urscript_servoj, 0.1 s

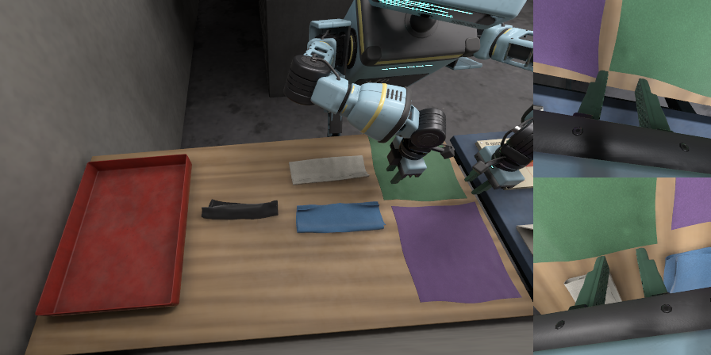R joints 147 28 -109 99 -70 80 -22, 510 -115 923, 0 0 -100, 100 -3 0, 34. L joints 141 24 -107 87 -73 82 -33, 564 116 910, 1 0 -100, -100 2 -1, 34. Torso joints 325. Base. Camera 878 -507 1597, -51 1 -86, 8 100 -4
servoj([2.5624, 0.4830, -1.9080, 1.7337, -1.2157, 1.3923, -0.3819]) # right
rq_move(177) # right
servoj([2.4660, 0.4258, -1.8714, 1.5180, -1.2695, 1.4238, -0.5688]) # left
rq_move(177) # left
set_torso([0.325])
set_base([0.000, 0.000, 0.0000])

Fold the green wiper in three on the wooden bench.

servoj([2.5241, 0.4611, -1.9271, 1.6648, -1.2438, 1.3732, -0.4194]) # right
servoj([2.4453, 0.4191, -1.8765, 1.5166, -1.2855, 1.4066, -0.5758]) # left
